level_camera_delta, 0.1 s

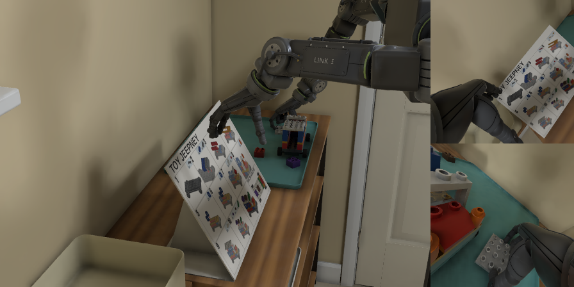R 234 779 1836, -2 99 -12, -99 0 13, 36, tips 13 6 96, 13 72 96, 5 37 54, -9 36 48, -18 35 44. L 44 451 1036, 0 100 0, 88 0 -48, 81, tips 13 10 103, 18 -89 104, 3 -90 105, -11 -90 102, -24 -88 86. Base. Camera 1570, 0 41 91, 100 1 0

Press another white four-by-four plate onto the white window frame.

R500496501500500499485t500508500i500493500m500501498r500501498l500500499 L499500501 B500500500
